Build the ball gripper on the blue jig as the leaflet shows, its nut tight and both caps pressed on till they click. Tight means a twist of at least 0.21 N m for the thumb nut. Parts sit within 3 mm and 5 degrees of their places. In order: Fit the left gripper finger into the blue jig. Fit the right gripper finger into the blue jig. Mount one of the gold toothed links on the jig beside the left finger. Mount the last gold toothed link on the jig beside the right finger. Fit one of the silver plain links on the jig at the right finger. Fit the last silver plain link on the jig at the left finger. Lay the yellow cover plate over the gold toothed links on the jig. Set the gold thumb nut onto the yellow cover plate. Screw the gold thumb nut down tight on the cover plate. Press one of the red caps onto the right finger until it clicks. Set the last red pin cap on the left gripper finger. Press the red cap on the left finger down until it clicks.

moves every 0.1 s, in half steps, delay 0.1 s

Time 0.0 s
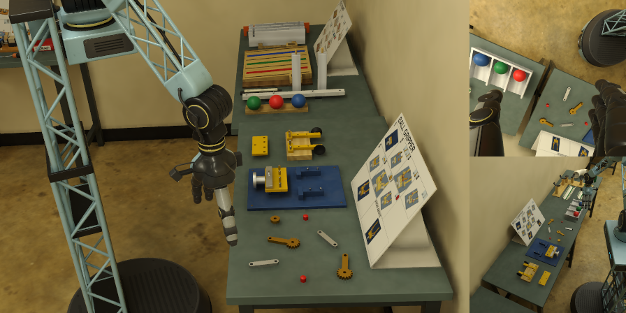C531 R477701520500600500468500595152t500408676i530590678m500590678r470590678e414544562

hold
Ri500503499r500503499
Ri500513494r500513494
Ri500520490r500520490
Ri500528482r500528482
Ri500522485r500522485
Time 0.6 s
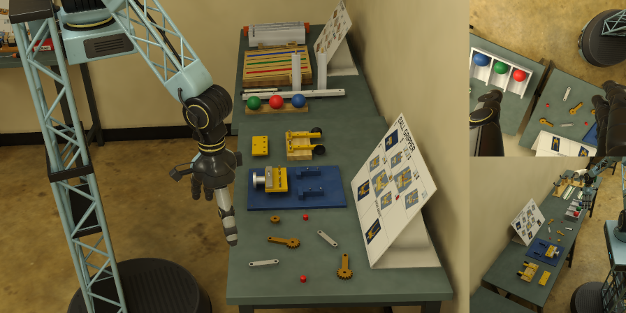C531 R477701520500600500468500595152t500408676i530605671m500590678r470605671e414544562

Ri500515489r500515489
Ri500507494r500507494
hold
Ri500501499r500501499
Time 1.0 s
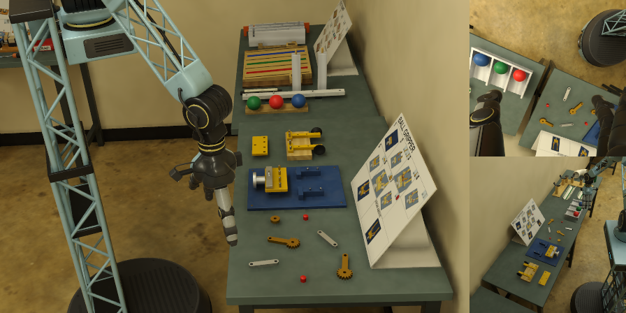C531 R477701519500600500468500595152t500407676i530623659m500590678r470623659e414544562

R503492510500506500500t500504500m500497500
R507480522500516500500t500507500m500493500
R517472544500526500500t500510500m500490500
R524472565500536500500t500511500m500490500
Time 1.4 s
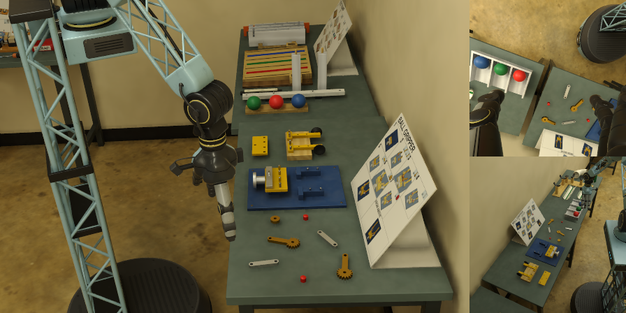C531 R478698522500600500476500597149t500412676i530622659m500585679r470622659e415541564

R526474579500542500500t500510499m500490499
R529476582500544500500t500508499m500489499
R529480584502544501500t500506499m500489499
R531482584502544501500t500506500m500490500
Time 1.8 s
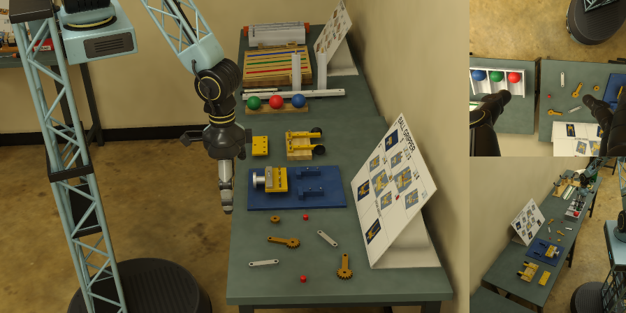C531 R484693539501600500507500600123t500424676i530623659m500571678r470623659e424531574

R531486584500544500500t500507500m500490500
R531486584500544500500t500508500m500489500
R531486584502542501500t500508500m500488500
R531486584502542501500t500509500m500488500
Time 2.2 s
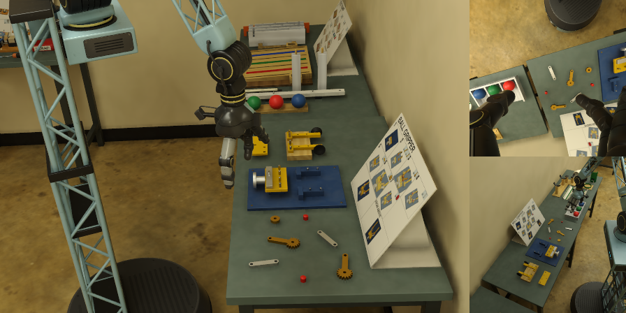C531 R491690557501600499540500592104t500431676i530623659m500559678r470623659e435523586

R531488582502544501500t500509500m500488498
R531490584502544501500t500509500m500488493
R531490584500544500500t500509500m500488488
R531490584500542500500t500509500m500489485
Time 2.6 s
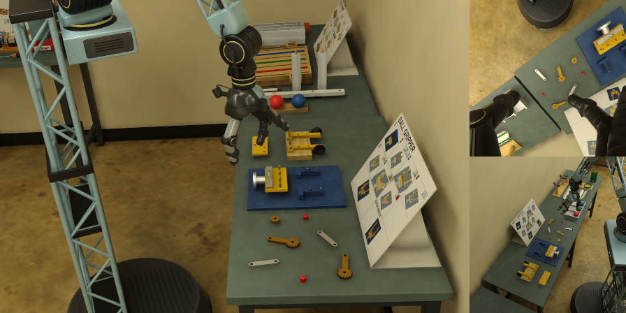C531 R497687575501600500568499574079t500440676i530623659m500543673r470623659e445517600

R531490584500542500500t500509500m500490489
R531490584502544501500t500509497m500490494
R530492586502544501500t500510492m500491498
R531492584500544500500t500511487m500494500
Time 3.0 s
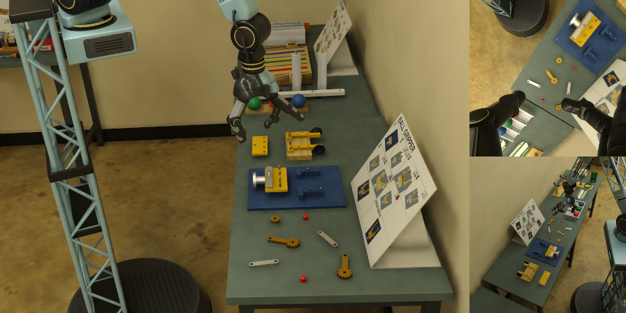C531 R504685593501600500588499547056t500451675i530623659m500530661r470623659e454513615

R531494584500544500500t500511484
R530494586502542501500t500511489m500499500
R531494584502542501500t500509494
R531494584500544500500t500507498
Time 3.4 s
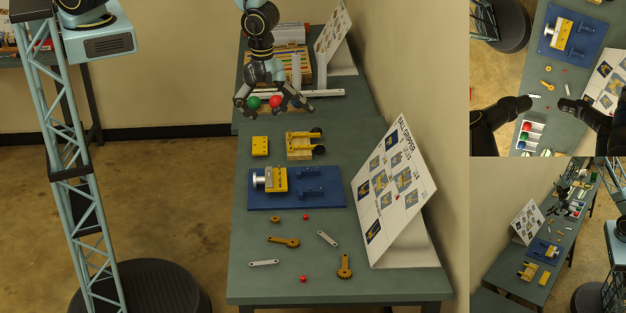C531 R510684611501600500599499516037t500465659i530623659m500526661r470623659e461511631

R530494586500544500500t500506500
R530494586500542500500t500495503m500496498
R531494584500542500500t500503501m500499500
R531496584502544501500t500503500
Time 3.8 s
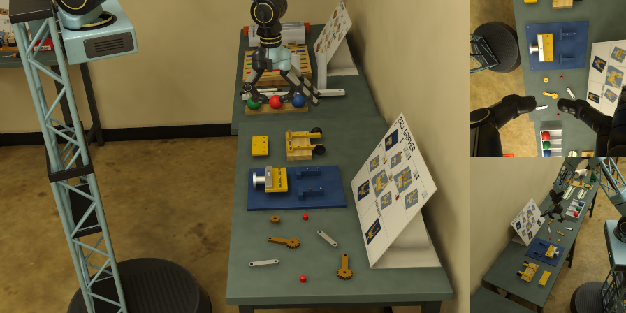C531 R517683630501600500598499482032t500469659i530623659m500524660r470623659e466510648

R531498584502544501500
R531498584500544500500m500501500
R531498584500544500500
R530498586500542500500
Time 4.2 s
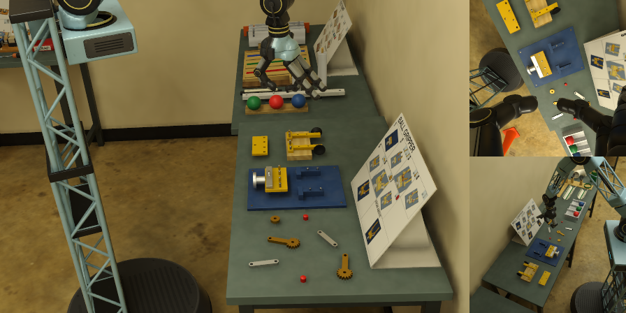C531 R523682648500600500587500450029t500472658i530623659m500525660r470623659e470511665

R531500584500542500500
R531500584500544500500
R531500584500544500500
R532500585500544500500
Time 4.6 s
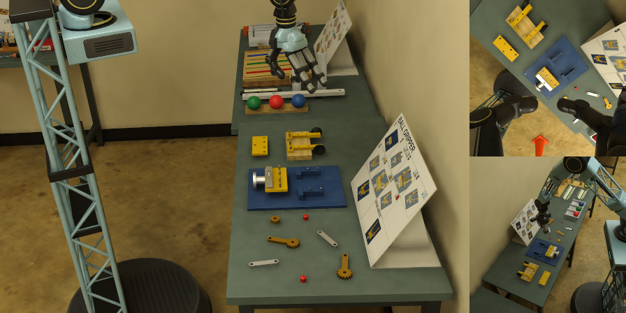C531 R530682666500600500566500425029t500473658i530623659m500525660r470623659e471513682

R531504584500542500500
R531506584500542500500
R531506584501544498500
R531508584501544498500
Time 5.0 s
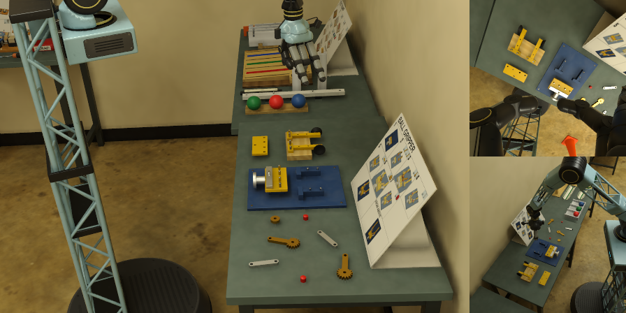C531 R537683684500600500538500407029t500473658i530623659m500525660r470623659e472518700

R529510584500542500500
R527512581500542500500
R526512568500536500500
R517510548501526498500
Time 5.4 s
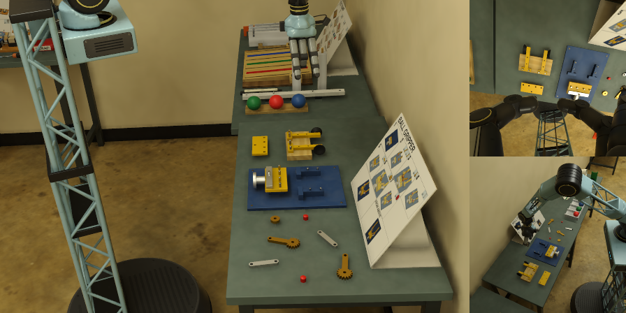C531 R543685702500600500506500400029t500473658i530623659m500525660r470623659e471525716

R510506527501514498500
R503502510
hold
R500500500502500501500
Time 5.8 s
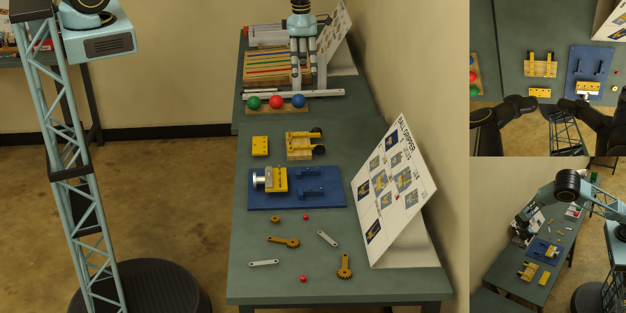C531 R545686707500600499497499400029t500473658i530623659m500525660r470623659e470528722

hold
R501500498500500500500
R500502500
R500508500e499510504
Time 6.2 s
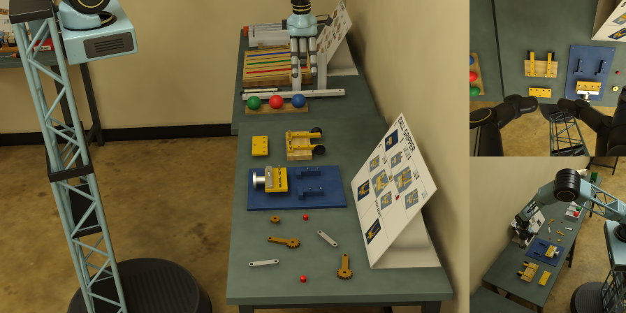C531 R545686707500600500496500400029t500473658i530623659m500525660r470623659e471528721

R500516500e499518504
R500524500e497526501
R500532500e498532499
R498540499e500540500
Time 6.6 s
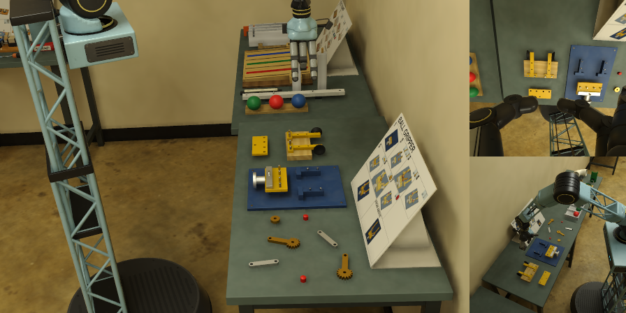C531 R545691707500600500496500400029t500473658i530623659m500525660r470623659e471532722

R500546500e502544501
R500552500e504548499
R501550498e504548499
R501546498e502544501
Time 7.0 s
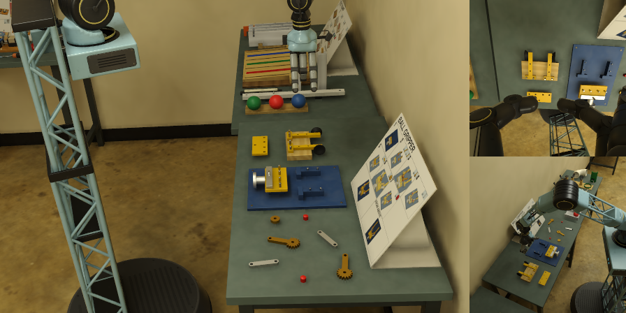C531 R545701707500600500497500400029t500473658i530623659m500525660r470623659e471541722

R500540500e500540500
R497540501e498540499
R500540500e498542499
R500542500e500544500
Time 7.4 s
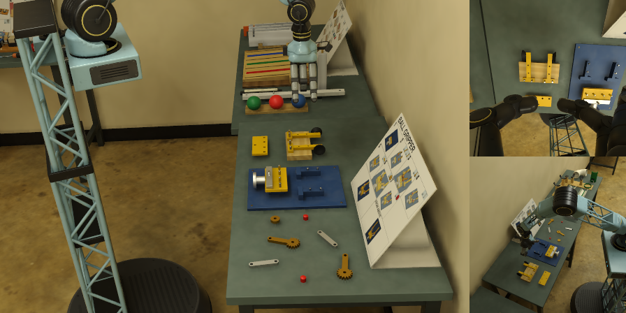C531 R544710707500600500496500400029t500473658i530623659m500525660r470623659e471551722

R500544500e500542500
R500542500e500542500
R500542500e500542500
R500540500e500540500
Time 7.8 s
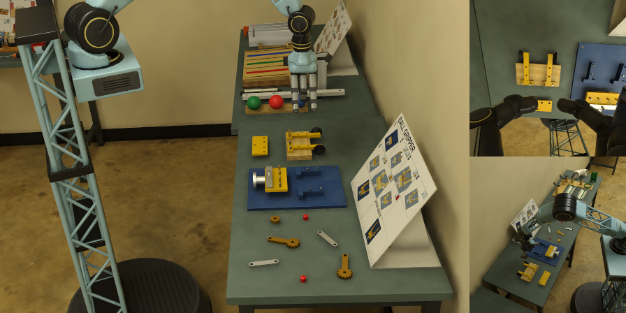C531 R545720707500600500496500400029t500473658i530623659m500525660r470623659e471560722

R498540499e500540500
R500538500e498540499
R500542500e498542499
R500544500e500544500
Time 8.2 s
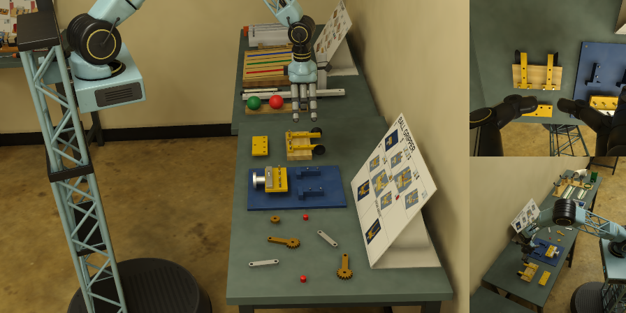C531 R545728707500600500496500400029t500473658i530623659m500525660r470623659e471569722

R500546500e502544501
R500540500e500542500
R500540500e498540499
R498540499e498542499
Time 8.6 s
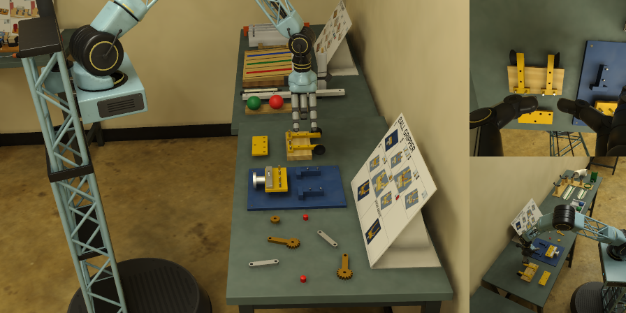C531 R545738707500600500496500400029t500473658i530623659m500525660r470623659e471578722

R498544499e500544500
R500544500e502544501
R500542500e500542500
R500542500e500542500
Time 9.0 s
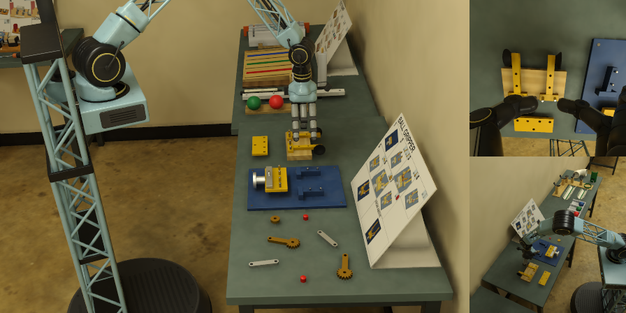C531 R545747707500600500497500400029t500473658i530623659m500525660r470623659e471587722

R500540500e500542500
R500540500e500540500
R500540500e500540500
R501536498e497538501
